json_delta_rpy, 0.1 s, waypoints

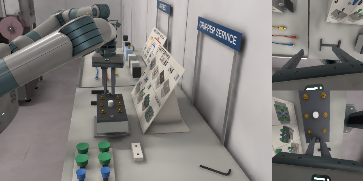R 513 122 114, 1 1 -100, -99 13 0, 22. L 467 400 162, 0 0 -100, 30 -95 0, 127. Base. Camera 571 -1010 584, 5 92 -38, 100 -5 1

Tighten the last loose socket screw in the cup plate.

{"right": {"position": {"x": 0.5, "y": 0.2, "z": 0.0}, "rotation": {"roll": -0.2, "pitch": 0.2, "yaw": 24.9}}, "left": {"position": {"x": 0.4, "y": -0.3, "z": -0.2}}, "base": {"forward": 0.3, "left": 0.0, "turn_left": 0.0}}
